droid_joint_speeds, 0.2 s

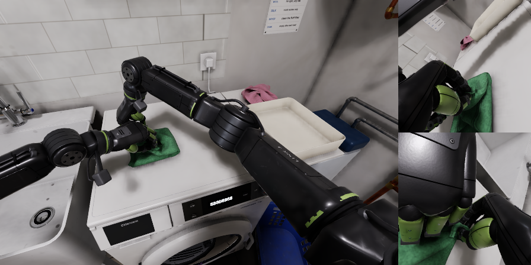R joints 82 -2 -61 46 70 -84 -48, 609 28 915, 18 -32 -93, 8 95 -31, 2, tips 15 41 122, 21 58 125, 4 59 124, -12 55 122, -28 57 109. L joints 78 43 -84 108 73 -28 -4, 510 9 915, 33 -32 -89, -29 86 -41, 0, tips 16 -44 121, 21 -58 124, 4 -57 124, -12 -56 122, -27 -58 109. Torso joints 342. Base. Head -18 42. Camera 103 -24 1318, 71 -23 -67, -31 -95 0

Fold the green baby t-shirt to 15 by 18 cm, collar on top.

[0.01, -0.05, -0.19, -0.07, 0.07, 0.11, 0.03, 1.00, 0.000, 0.000, 0.000, 0.000, 0.000, 0.000, 0.000, 0.000, 0.000, 0.000, 0.000, 0.000, 0.000, 0.000, 0.000, -0.02, 0.07, -0.11, 0.00, 0.04, 0.17, -0.08, 1.00, 0.000, 0.000, 0.000, 0.000, 0.000, 0.000, 0.000, 0.000, 0.000, 0.000, 0.000, 0.000, 0.000, 0.000, 0.000, 0.002, 0.000, 0.000, 0.00, 0.00, 0.00]
